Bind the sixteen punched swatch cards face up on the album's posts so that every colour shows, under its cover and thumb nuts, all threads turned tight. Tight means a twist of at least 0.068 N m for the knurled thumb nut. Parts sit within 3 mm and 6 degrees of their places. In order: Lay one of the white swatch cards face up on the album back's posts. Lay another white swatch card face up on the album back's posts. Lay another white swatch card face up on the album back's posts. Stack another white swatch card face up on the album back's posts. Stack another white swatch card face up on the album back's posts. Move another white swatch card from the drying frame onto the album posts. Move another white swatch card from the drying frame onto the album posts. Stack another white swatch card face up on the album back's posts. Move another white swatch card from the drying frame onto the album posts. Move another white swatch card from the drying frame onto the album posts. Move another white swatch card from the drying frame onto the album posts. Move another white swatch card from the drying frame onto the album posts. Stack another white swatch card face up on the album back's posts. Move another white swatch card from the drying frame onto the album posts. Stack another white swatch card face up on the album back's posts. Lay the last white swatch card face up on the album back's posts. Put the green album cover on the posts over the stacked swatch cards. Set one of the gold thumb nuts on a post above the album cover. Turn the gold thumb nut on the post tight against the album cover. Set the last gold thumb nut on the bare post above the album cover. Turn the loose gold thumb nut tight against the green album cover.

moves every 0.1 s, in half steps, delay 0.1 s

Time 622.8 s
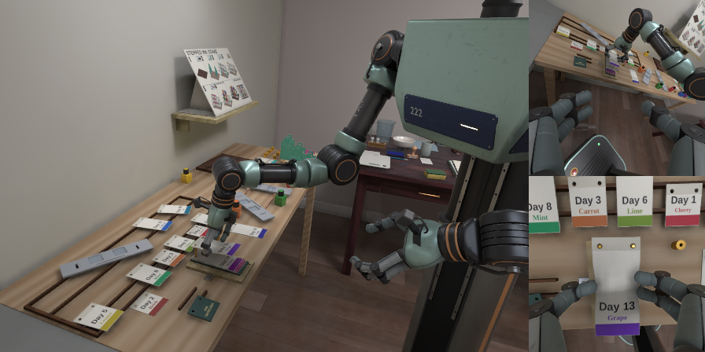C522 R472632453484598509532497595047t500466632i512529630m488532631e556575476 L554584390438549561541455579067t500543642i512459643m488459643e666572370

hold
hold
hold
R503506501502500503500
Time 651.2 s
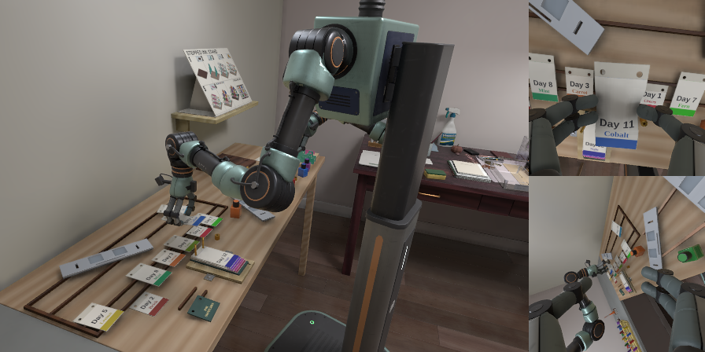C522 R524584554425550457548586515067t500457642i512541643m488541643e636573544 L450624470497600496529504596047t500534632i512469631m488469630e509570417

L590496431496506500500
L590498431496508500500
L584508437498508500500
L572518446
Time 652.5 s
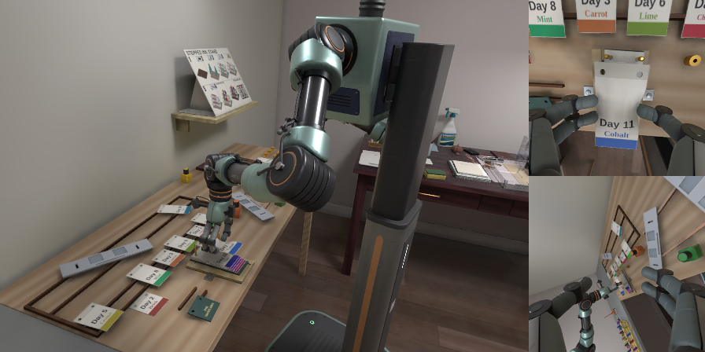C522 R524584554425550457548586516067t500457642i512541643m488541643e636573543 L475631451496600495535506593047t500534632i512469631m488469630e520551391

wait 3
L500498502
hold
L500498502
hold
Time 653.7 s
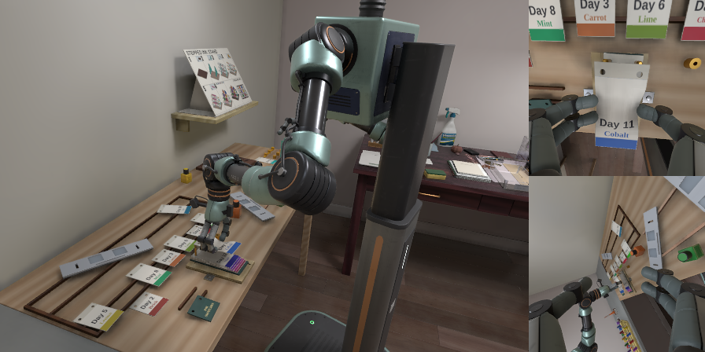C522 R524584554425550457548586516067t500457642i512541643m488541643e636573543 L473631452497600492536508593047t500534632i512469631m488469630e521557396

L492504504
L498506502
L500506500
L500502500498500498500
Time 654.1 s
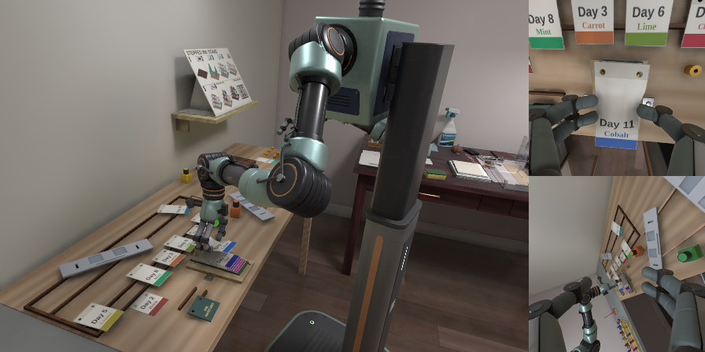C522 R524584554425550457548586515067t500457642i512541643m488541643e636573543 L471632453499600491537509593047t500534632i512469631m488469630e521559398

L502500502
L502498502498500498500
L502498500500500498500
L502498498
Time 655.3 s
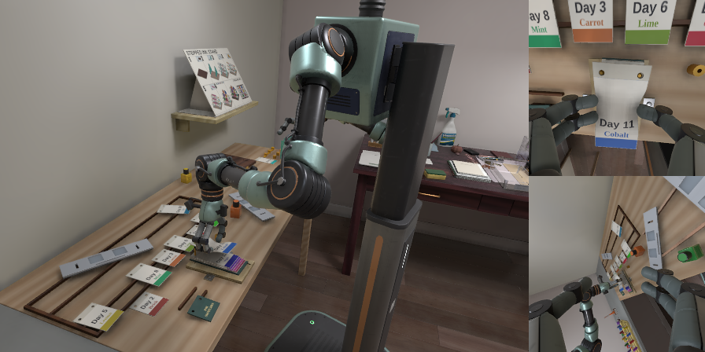C522 R524584554425550457548586515067t500457642i512541643m488541643e636573543 L471633453501599489537510592047t500534632i512469631m488469630e521561400

hold
L502500500502498494500
L500500500502498488500
hold
L500498502500500496500
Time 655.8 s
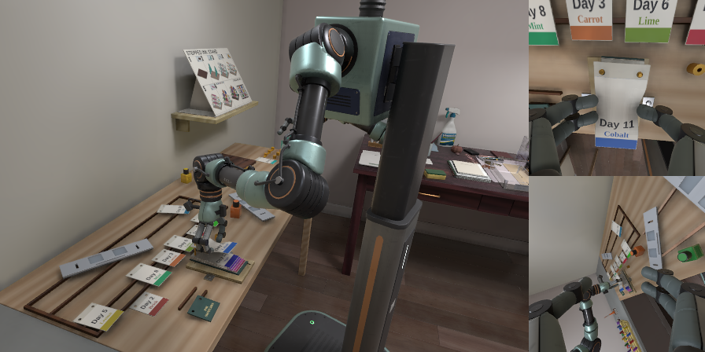C522 R524584554425550457548586515067t500457642i512541643m488541643e636573543 L471633453506599490537507593047t500534632i512469631m488469630e519561401

L504498500500500498500
hold
L502498498
L500500498
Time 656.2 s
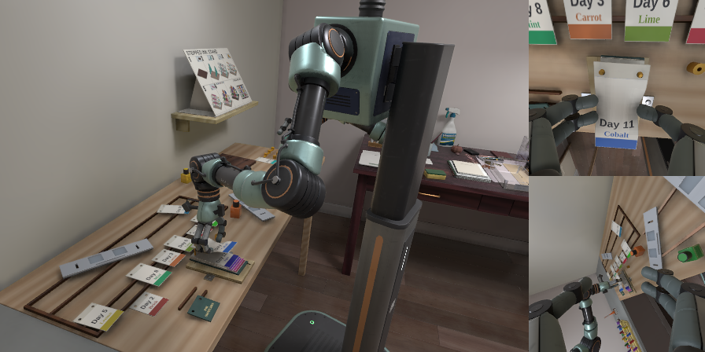C522 R524584554425550457548586515067t500457642i512541643m488541643e636573543 L471633453508599490537507593047t500534632i512469631m488469630e518561401

L500500500500500498500
hold
hold
hold
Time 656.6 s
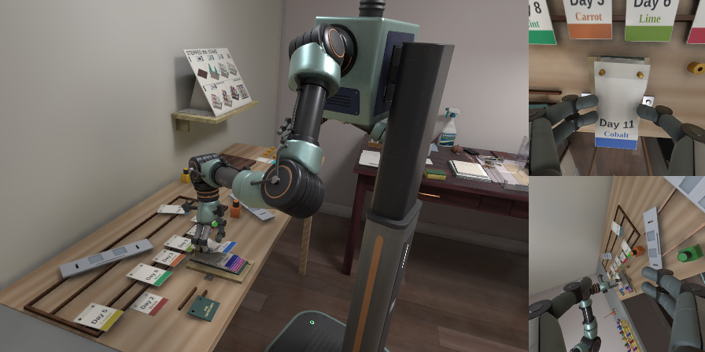C522 R524584554425550457548586515067t500457642i512541643m488541643e636573543 L471633453509599490537506593047t500534632i512469631m488469630e518561401

hold
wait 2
L502506500504500514500
L504512500507500524500
L504512500507500520500
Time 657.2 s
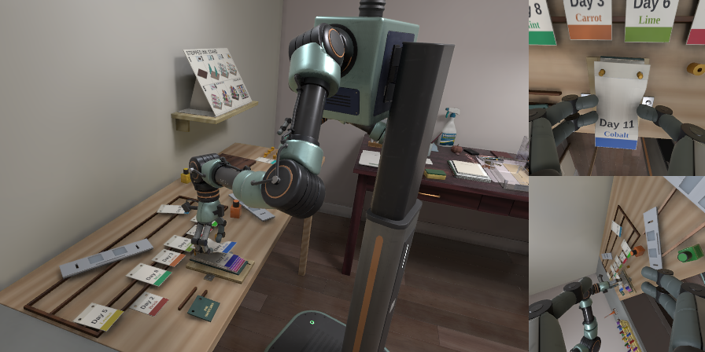C522 R524584554425550457548586515067t500457642i512541643m488541643e636573543 L471634453503600491536507593047t500534632i512469631m488469630e521560399

L500512502
L500514500
L502514500
L502514500
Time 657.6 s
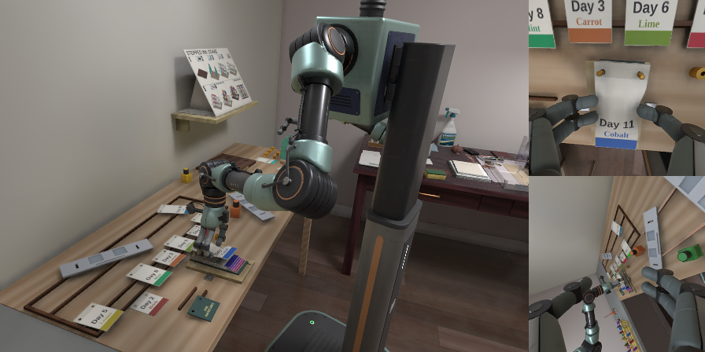C522 R524584554425550457548586515067t500457642i512541643m488541643e636573543 L471637453497600494536507593047t500534632i512469631m488469630e524560399

L500514500i500501499m500502500
L500504500t500499500m500501500
L502496500502500498500t500501501i500499500m500499500
L502490500504500498500t500503503i500497501m500497502
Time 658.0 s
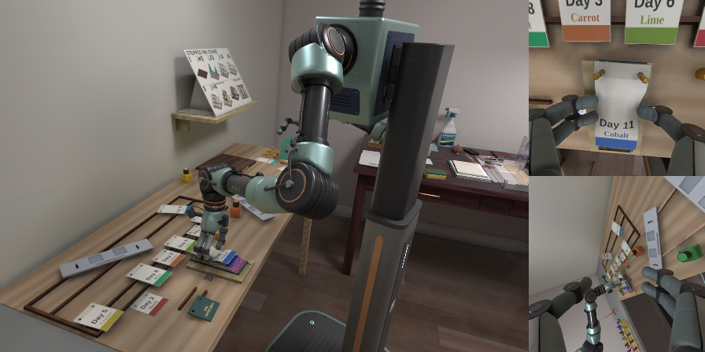C522 R524584554425550457548586515067t500457642i512541643m488541643e636573543 L471639453497600494536507593047t500534632i512469631m488469630e524561400

L502488502506500498500t500503505i500496504m500496505
L502486502508502496500t500504506i500495505m500495506
L502488502508502496500t500504508i500495510m500496509
L502492502t500503505m500496507
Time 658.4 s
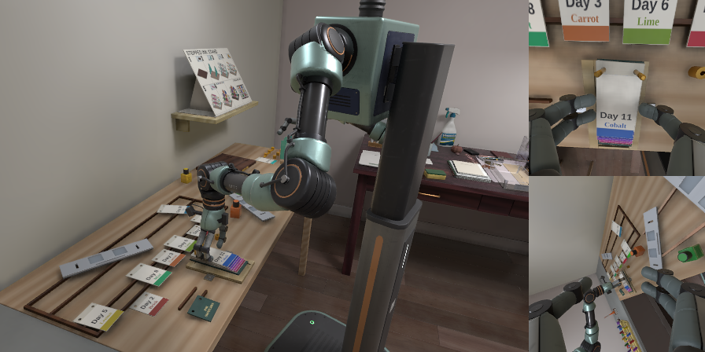C522 R524584554425550457548586515067t500457642i512541643m488541643e636573543 L471637454499600498537502593058t500539638i512464635m488464636e521557396

L502496502i500496507m500496506
Lt500501501i500497503
hold
hold
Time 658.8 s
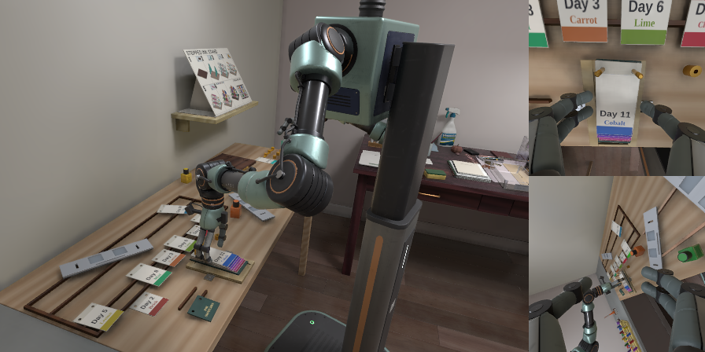C522 R524584554425550457548586515067t500457642i512541643m488541643e636573543 L471636454500600500537500593065t500541642i512459643m488459643e520556395

Lt500501500
L500494500t500498497i500504494m500504494
L498470504500496500500t500496493i500505493m500505493
L492446512500490500500t500495496i500501500m500501500
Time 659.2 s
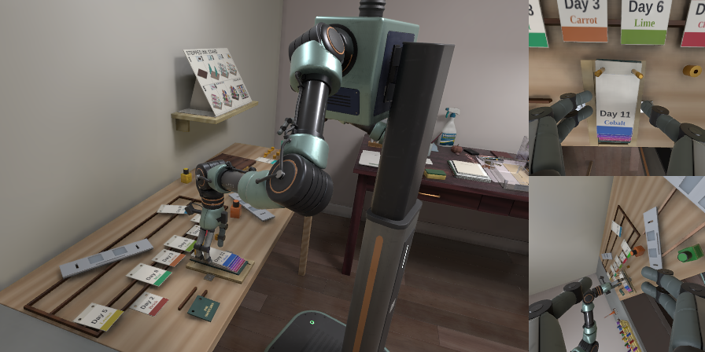C522 R524584554425550457548586515067t500457642i512541643m488541643e636573543 L471636454500600500537500593062t500541641i512462640m488462640e519555394

L479436537502488500500t500489498i500506501m500506501
L462444563500488500500t500500498i500501498m500501498
L450466582500486500500t500498502i500505498m500505498
L447486590500486500500t500492500i500508497m500508497
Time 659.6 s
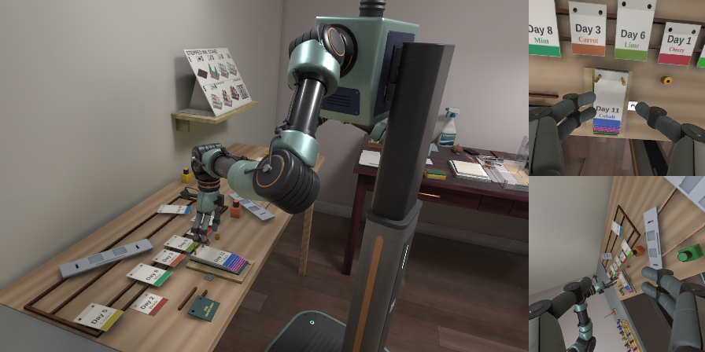C522 R524584554425550457548586516067t500457642i512541643m488541643e636573543 L465624463500600500528500596051t500534637i512466638m488466638e514562404

L445496594500488500500t500503498i500498498m500498498
L445498594500488500500t500500498i500499499m500499499
L445500594500488500500t500507498i500494499m500494499
L445498594500488500500i500497500
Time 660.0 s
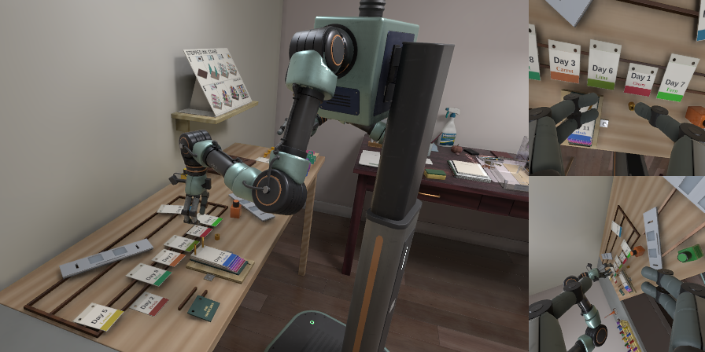C522 R524584554425550457548586515067t500457642i512541643m488541643e636573543 L454623482501600500519500598049t500533636i512467637m488467637e511577433

L445498592500488502500m500497500
L443498592500488502500t500502500i500499500
L445498592500488502500
L445498592500488502500
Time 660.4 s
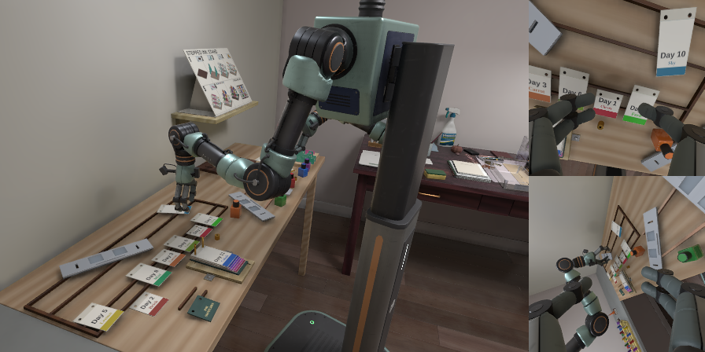C522 R524584554425550457548586515067t500457642i512541643m488541643e636573543 L442624502501600500511500599056t500537635i512464636m488464636e503577458

L445502592500486502500
L447512586500488502500
L458534569502490502500
L471554547
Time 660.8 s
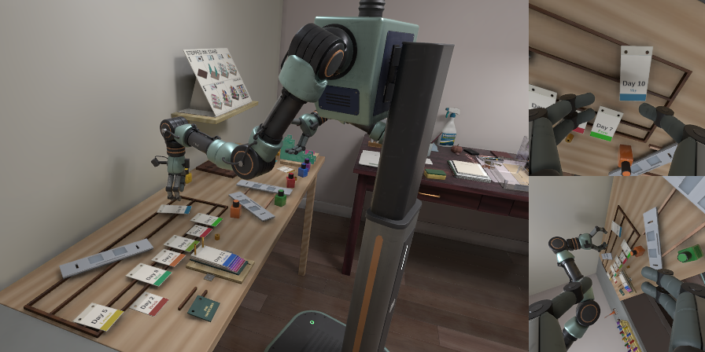C522 R524584554425550457548586515067t500457642i512541643m488541643e636572543 L430626520500600500502500600056t500537635i512464636m488464636e494569476

L485558524
L494548508
L500526498
L502508498
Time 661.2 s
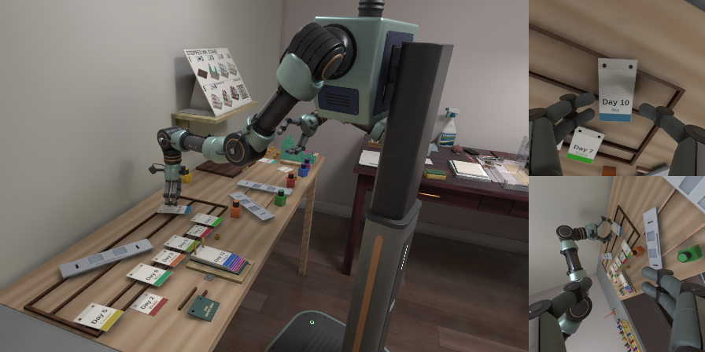C522 R524584554425550457548586515067t500457642i512541643m488541643e637572543 L427637525500600500501500600056t500537635i512464636m488464636e491566479

L502498498500498500500
hold
L500498498500500500500
hold
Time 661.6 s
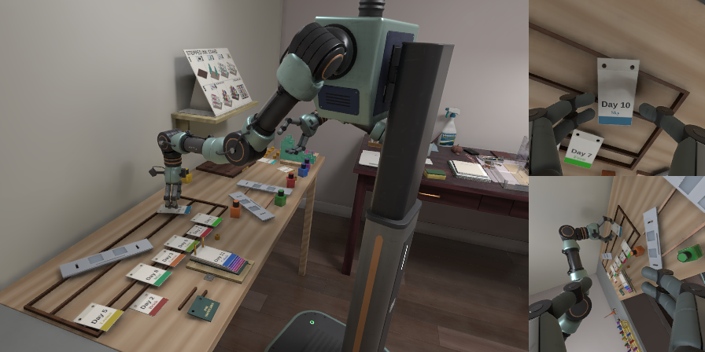C522 R524584554425550457548586515067t500457642i512541643m488541643e637572543 L427637525500600500500500600056t500537635i512464636m488464636e491566479

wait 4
L502498498
hold
hold
L502510498
L502522498
L502526498
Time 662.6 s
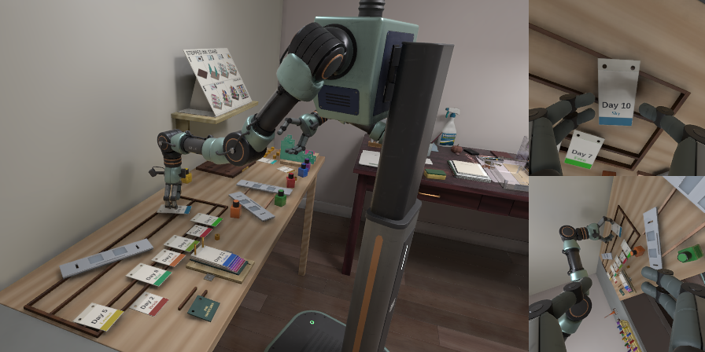C522 R524584554425550457548586515067t500457642i512541643m488541643e637572543 L427639525500600500500500600056t500537635i512464636m488464636e490566479

L500522500
L502516500
L502510498
L502506498
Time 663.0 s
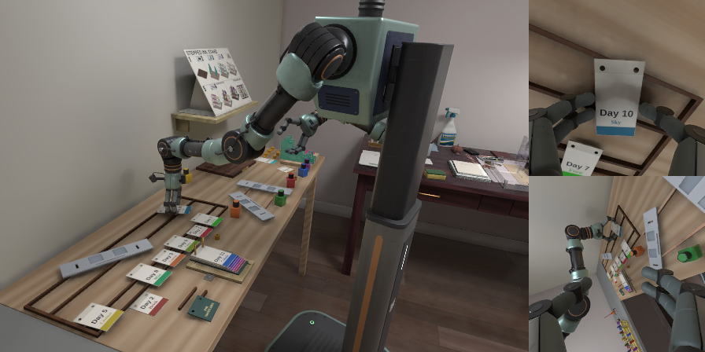C522 R524584554425550457548586515067t500457642i512541643m488541643e637572543 L427643525500600500500500600057t500537635i512464636m488464636e490565480

hold
L502504500500500500500
Lt500498498i500504495m500505496
Lt500494494i500505494m500506495
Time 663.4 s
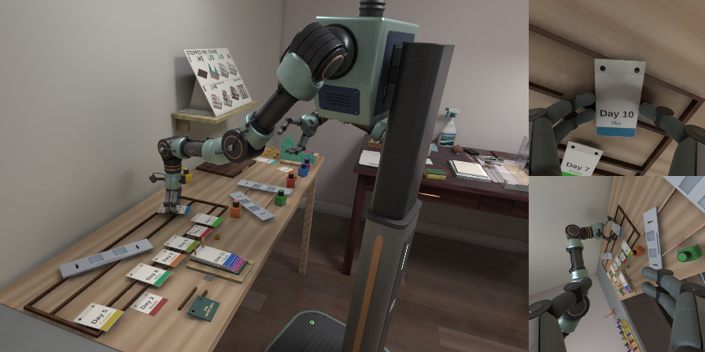C522 R524584554425550457548586515067t500457642i512541643m488541643e636573543 L427643525500600499500501600056t500537635i512464636m488464635e489564481

Lt500495495
Li500502498
Lt500501502i500500501m500500501
Lt500501504i500500501m500500501
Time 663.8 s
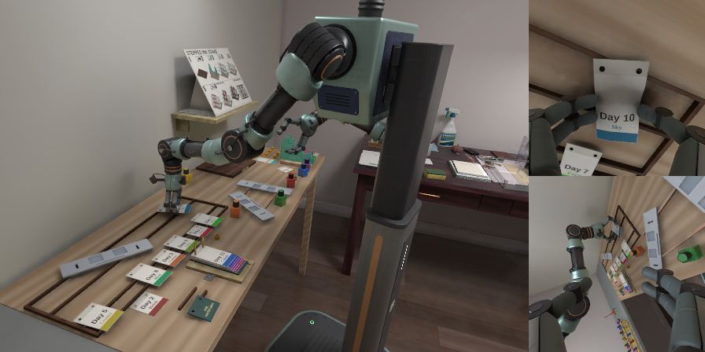C522 R524584554425550457548586515067t500457642i512541643m488541643e637572543 L427644525500600500500500600048t500534630i512468631m488468631e490565480

Lt500499502i500502499m500502499
hold
Lt500498499
L502494498t500497497
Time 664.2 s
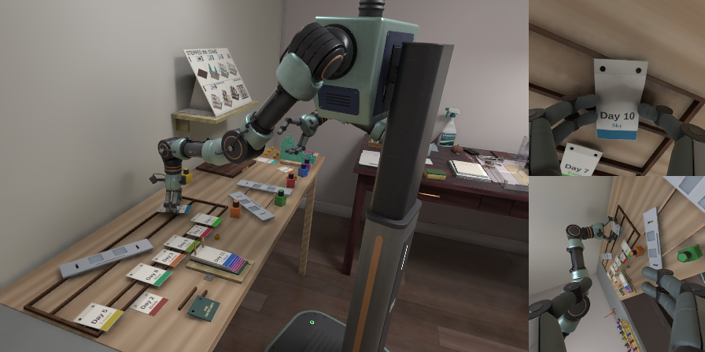C522 R524584554425550457548586515067t500457642i512541643m488541643e637572543 L427644525500600500500500600049t500535633i512469631m488469631e490565480

L502490498
L502480498
L502468498
L502450500
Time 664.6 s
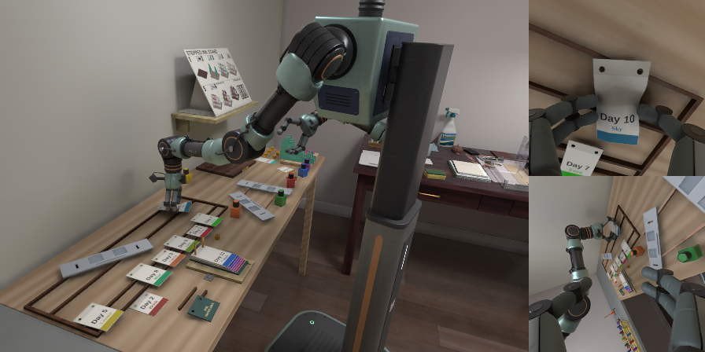C522 R524584554425550457548586515067t500457642i512541643m488541643e637572543 L427641525500600500500500600047t500533631i512469631m488469631e490566480

L502436500
L502430500
L502438498
L500460498
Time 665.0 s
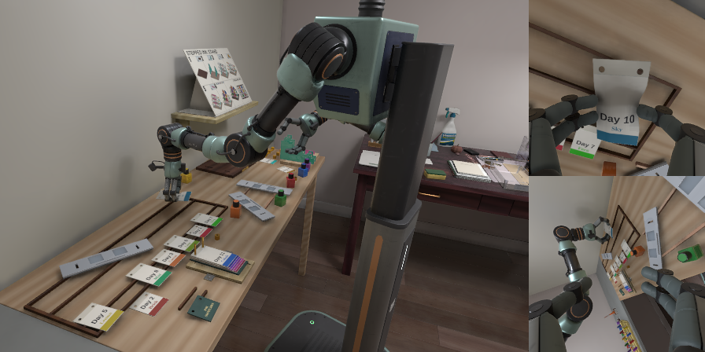C522 R524584554425550457548586515067t500457642i512541643m488541643e637572543 L427629525500600500500500600047t500533631i512469631m488469631e492567478

hold
hold
hold
hold
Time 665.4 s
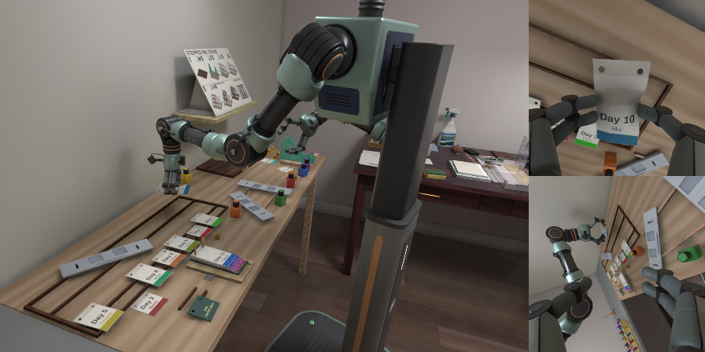C522 R524584554425550457548586515067t500457642i512541643m488541643e637572543 L427625525500600500500500600047t500533631i512469631m488469631e491567479

L519498473500506500500
L536496447498512502500
L552498422498514500500
L559496412498514500500
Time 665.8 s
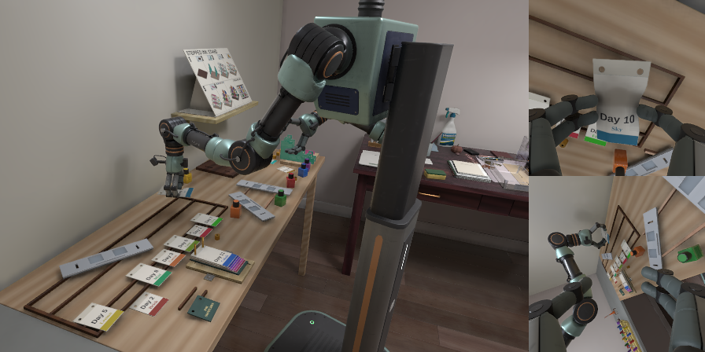C522 R524584554425550457548586515067t500457642i512541643m488541643e637572543 L433625516499600499507501600047t500533631i512469631m488469630e498572470

L563496406498514500500
L563496406498514500500
L561496408498514500500
L561498408496514500500
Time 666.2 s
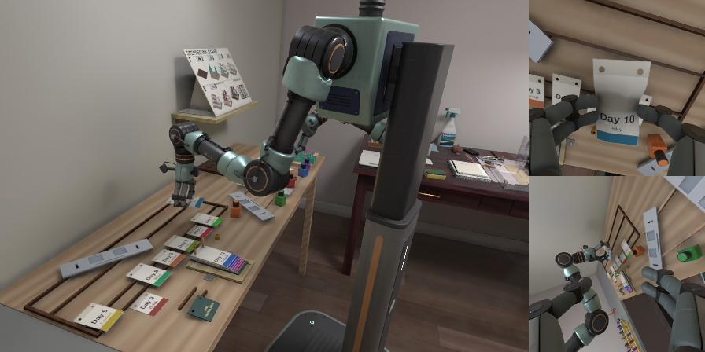C522 R524584554425550457548586515067t500457642i512541643m488541643e636573544 L445624497499600498517502599047t500533631i512469631m488469630e509578451

L563498406496514500500
L561496406498514498500
L561496404498514498500
L561496404498514500500
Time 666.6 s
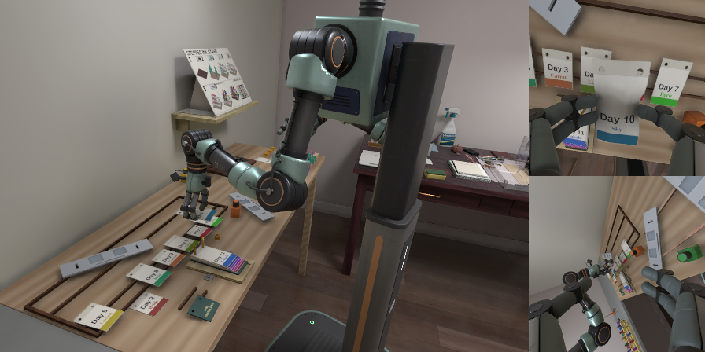C522 R524584554425550457548586515067t500457642i512541643m488541643e636573544 L458624477498600496527504596047t500533631i512469631m488469630e517575425

L561498408498512500500
L561498410496512500500
L560508416498510498500
L550520428498508498500
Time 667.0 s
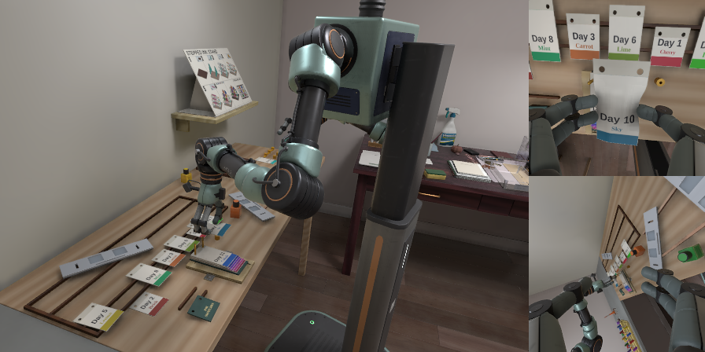C522 R524584554425550457548586515067t500457642i512541643m488541643e636573544 L471624459497600495535506593047t500533631i512469631m488469630e518558397

L535532451
L519534475500502500500
L508524492
L502508498
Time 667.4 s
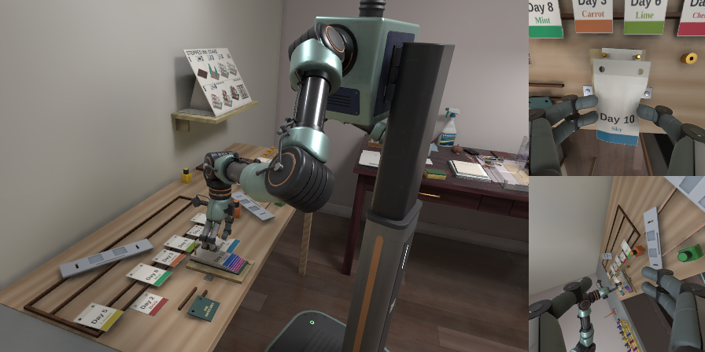C522 R524584554425550457548586515067t500457642i512541643m488541643e636573543 L476631452498600494537506593047t500533631i512469631m488469630e520552392

hold
hold
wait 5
L500500502
hold
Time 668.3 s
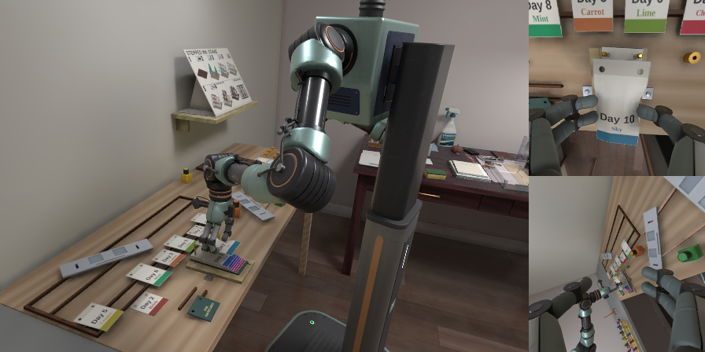C522 R524584554425550457548586515067t500457642i512541643m488541643e636573543 L475631452498600494537506593047t500533631i512469631m488469630e520552392

L500498502
hold
hold
L488500504496500496500
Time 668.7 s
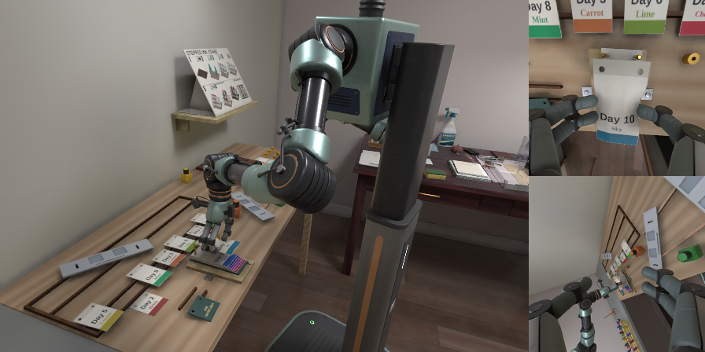C522 R524584554425550457548586515067t500457642i512541643m488541643e636573543 L475631452498600494537506593047t500533631i512469631m488469630e520553392

L476502509494500494500
L480506511
L492508504
L500506500500500498500
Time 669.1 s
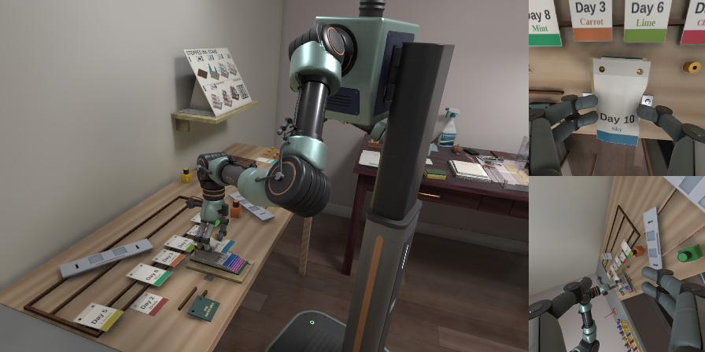C522 R524584554425550457548586515067t500457642i512541643m488541643e636573543 L472632453501600492537508593047t500533631i512469630m488469630e520558397

L500502500
L502498502498500498500
L502498502498500498500
L502498500
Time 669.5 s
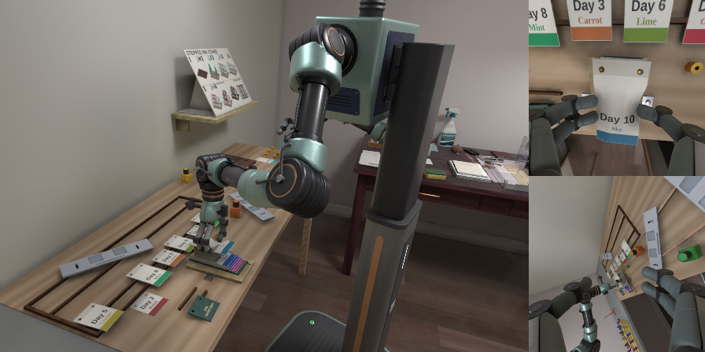C522 R524584554425550457548586516067t500457642i512541643m488541643e636573543 L472632453502600491537508592047t500533631i512469630m488469630e520560399

L502500498
L502500498
L500500498
L500500500500500498500
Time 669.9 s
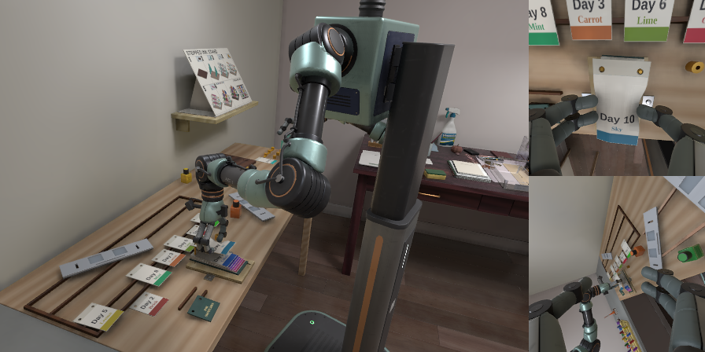C522 R524584554425550457548586515067t500457642i512541643m488541643e636573543 L472633453502600491537508592047t500533631i512469630m488469630e520559398

L500502502
hold
hold
hold
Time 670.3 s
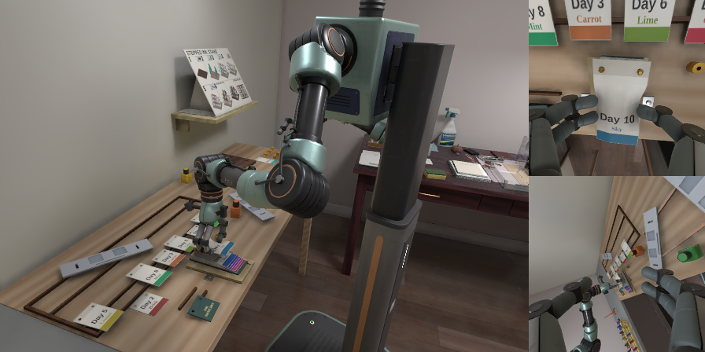C522 R524584554425550457548586515067t500457642i512541643m488541643e636573543 L472633453503600491537507592047t500533631i512469630m488469630e520560399

hold
L502498500
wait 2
L502504500500500506500
L504510498502500510500
L502512500502500510500
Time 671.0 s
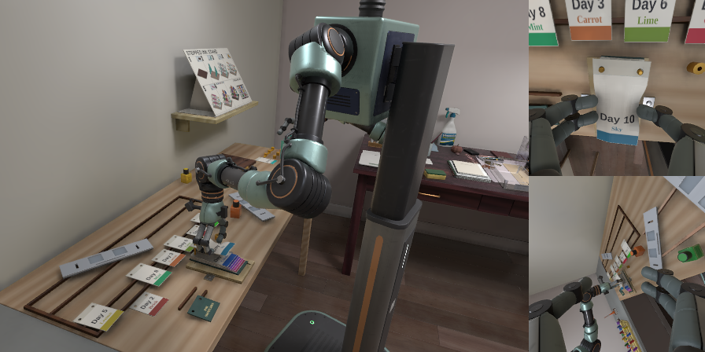C522 R524584554425550457548586515067t500457642i512541643m488541643e636573543 L472634453500600491537508593047t500533631i512469630m488469630e522560399

L500512500
L500514500
L502514500
L502512500
